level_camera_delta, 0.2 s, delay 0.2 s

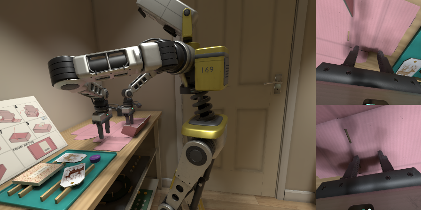R -206 326 994, 0 100 0, -22 0 -97, 50. L -292 290 752, -6 99 9, -21 7 -98, 50. Base. Camera 1141, -1 20 98, 100 6 0

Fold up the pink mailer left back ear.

R502513500500499499501 L459506515500501491500 B500500500
